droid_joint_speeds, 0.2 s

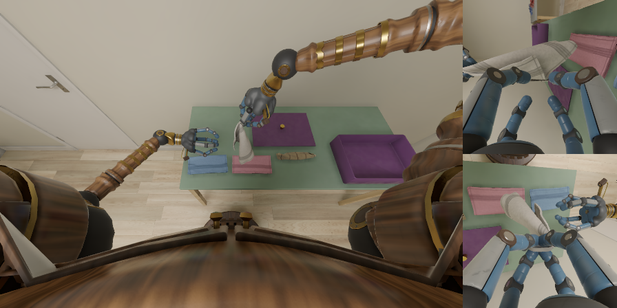R joints 45 109 -108 124 104 -45 24, 556 -68 1234, 0 34 -94, 70 67 24, 4, tips 0 -13 176, 10 -3 174, -3 10 174, -14 1 176. L joints 78 46 -109 95 126 -59 -50, 555 90 1055, 1 -98 -20, -71 13 -69, 51, tips 0 35 179, 36 0 179, 0 -35 179, -35 0 179. Torso joints 562. Base. Head 0 62. Camera 101 1 1787, 46 0 -89, 0 -100 0

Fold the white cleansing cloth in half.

[0.00, 0.00, 0.01, 0.00, 0.01, -0.01, -0.01, 1.00, 0.000, 0.000, 0.000, 0.000, 0.000, 0.000, 0.000, 0.000, 0.000, 0.000, 0.000, 0.000, 0.02, -0.12, -0.01, -0.26, 0.18, -0.16, -0.30, 0.73, 0.000, 0.000, 0.000, 0.000, 0.000, 0.000, 0.000, 0.000, 0.000, 0.000, 0.000, 0.000, -0.005, 0.000, 0.000, 0.00, 0.00, 0.00]
